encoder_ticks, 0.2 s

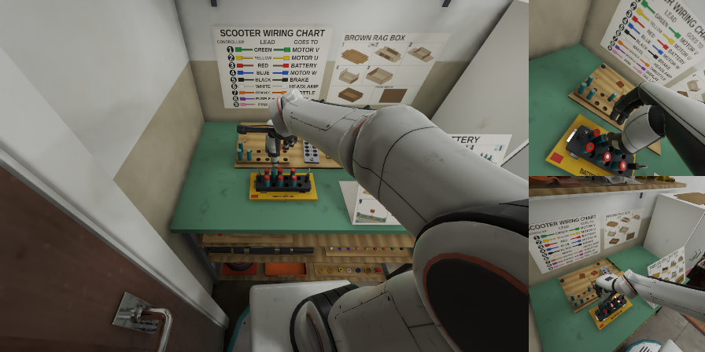R joints -11 -10 124 -26 37 17, 554 89 126, 0 1 -100, 100 -6 0, 28, tips 21 42 177, 34 91 178, 9 91 178, -14 57 93, -30 57 83. Torso joints 371. Base. Camera 18 153 635, 66 -4 -75, -5 -100 0
1917,1934,3455,1754,2464,2239,28,21,42,177,34,91,178,9,91,178,-14,57,93,-30,57,83,371,0,0,2048

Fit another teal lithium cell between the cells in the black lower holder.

1944,2019,3374,1784,2453,2198,27,21,42,177,34,91,178,9,91,178,-14,57,94,-30,56,84,371,0,0,2048
